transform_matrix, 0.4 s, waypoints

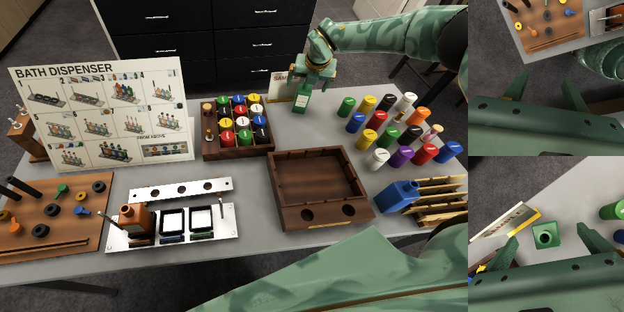R 622 -486 114, 31 -22 -93, -60 -80 0, 106. L 421 414 311, 0 1 -100, -71 -71 -1, 60. Base. Head -22 55. Camera 143 -27 586, 53 -21 -82, -38 -93 0
right matrix: 0.740 -0.599 0.307 0.622 -0.555 -0.801 -0.224 -0.486 0.380 -0.005 -0.925 0.114; gripper: 0.106
left matrix: 0.708 -0.707 0.004 0.421 -0.707 -0.707 0.011 0.414 -0.004 -0.011 -1.000 0.311; gripper: 0.060
base: 0.000 0.000 0.000
head: -0.386 0.966

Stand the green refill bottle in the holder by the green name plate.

right matrix: 0.739 -0.601 0.306 0.623 -0.557 -0.799 -0.225 -0.485 0.379 -0.005 -0.925 0.092
left matrix: 0.707 -0.707 0.004 0.421 -0.707 -0.707 0.011 0.414 -0.005 -0.011 -1.000 0.311
